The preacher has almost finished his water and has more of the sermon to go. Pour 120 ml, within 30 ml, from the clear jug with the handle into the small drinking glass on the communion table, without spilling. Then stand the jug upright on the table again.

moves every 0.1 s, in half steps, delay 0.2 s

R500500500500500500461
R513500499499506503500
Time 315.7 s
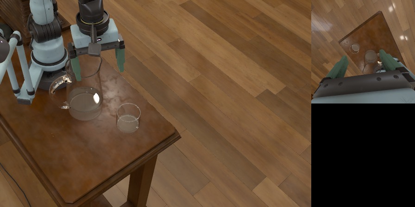C551 R479657392509599495405507468094

R532500500500514504500
R554506507498524507500
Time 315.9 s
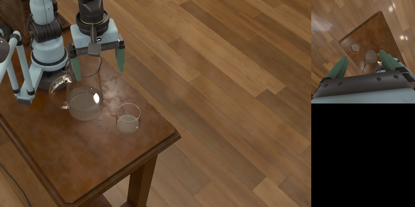C551 R480657392508600495405506470094

R571514517497534508500
R578526536493542509500
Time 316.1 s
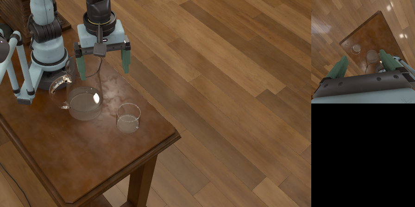C551 R485657393505600494403504477083

R577538556492546512500
R563548574492548512500
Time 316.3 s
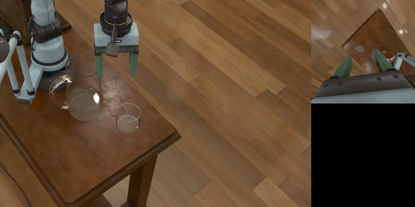C551 R493659396501600492400500492055

R540552587491550510500
R502552589488548509500
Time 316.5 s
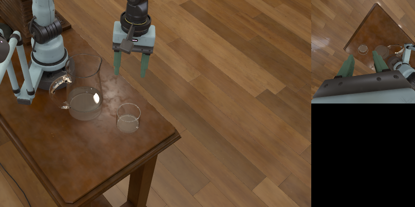C551 R500664403494599489401495509055

R457550583488544507500
R416536554490540506500
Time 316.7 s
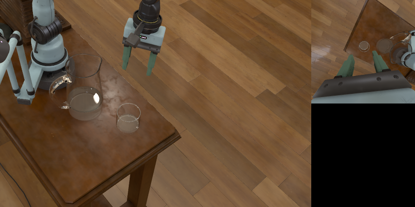C551 R502670413489598486404493526055

R390518521490538506500
R376506497490536506500
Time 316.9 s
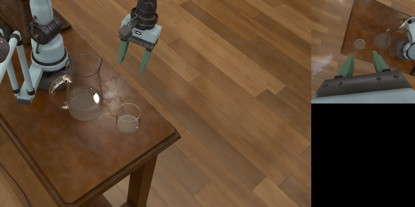C551 R494674419484597483409492540055

R373500483489534504500
R373500476487534505500
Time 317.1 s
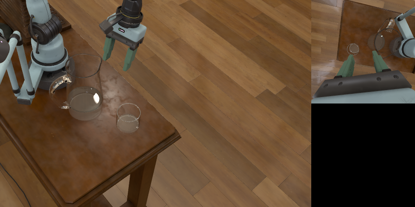C551 R485675420481597482413492549055

R373502476485534506500
R384512477487532505500
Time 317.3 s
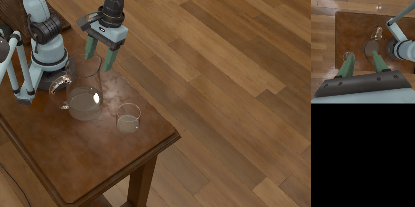C551 R468675417477595480422494562055

R399524477487530505500
R424532480489524504500
